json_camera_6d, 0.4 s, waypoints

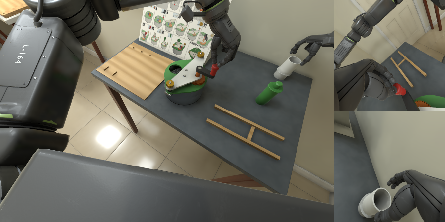R 554 -228 563, 0 49 87, -3 -87 49, 63, tips 13 2 104, 20 77 106, 5 77 105, -9 33 55, -18 33 50. L 156 -151 409, 1 50 87, -82 -50 29, 4, tips 13 -32 104, 20 -49 105, 5 -47 105, -8 -34 56, -18 -32 50. Base. Head 10 60. Camera 487, 0 -50 -87
{"right": {"position": [0.554, -0.228, 0.563], "rotation": [-1.000, 0.026, -0.011, -0.028, -0.869, 0.494], "gripper": 0.063, "thumb": [0.013, 0.002, 0.104], "index": [0.020, 0.077, 0.106], "middle": [0.005, 0.077, 0.105], "ring": [-0.009, 0.033, 0.055], "little": [-0.018, 0.033, 0.050]}, "left": {"position": [0.156, -0.151, 0.409], "rotation": [-0.575, 0.712, -0.403, -0.818, -0.496, 0.291], "gripper": 0.004, "thumb": [0.013, -0.032, 0.104], "index": [0.020, -0.049, 0.105], "middle": [0.005, -0.047, 0.105], "ring": [-0.008, -0.034, 0.056], "little": [-0.018, -0.032, 0.050]}, "base": [0.000, 0.000, 0.000], "head": [0.176, 1.047]}

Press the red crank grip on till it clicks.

{"right": {"position": [0.553, -0.228, 0.563], "rotation": [-1.000, 0.027, -0.010, -0.028, -0.869, 0.494], "gripper": 0.063, "thumb": [0.013, 0.002, 0.104], "index": [0.021, 0.077, 0.105], "middle": [0.005, 0.077, 0.105], "ring": [-0.009, 0.033, 0.055], "little": [-0.017, 0.033, 0.050]}, "left": {"position": [0.155, -0.147, 0.417], "rotation": [-0.575, 0.712, -0.403, -0.818, -0.496, 0.291], "gripper": 0.000, "thumb": [0.013, -0.040, 0.101], "index": [0.019, -0.044, 0.104], "middle": [0.005, -0.043, 0.103], "ring": [-0.008, -0.034, 0.054], "little": [-0.017, -0.033, 0.049]}, "base": [0.000, 0.000, 0.000], "head": [0.176, 1.047]}
